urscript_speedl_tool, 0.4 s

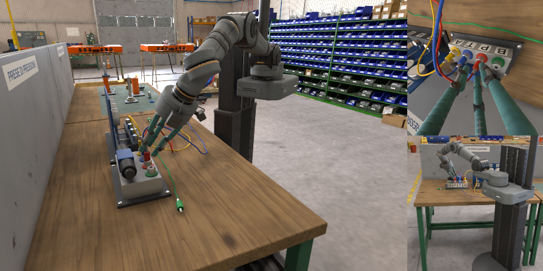R -163 308 693, -54 82 21, 76 58 -30, 31. Base. Camera 432, 0 36 93, 100 1 0

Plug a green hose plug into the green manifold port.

speedl(in_tool([0.001, -0.001, -0.041, -0.25, -0.04, 0.23]), a=5)
rq_move(184)
set_base([0.000, 0.000, 0.000])
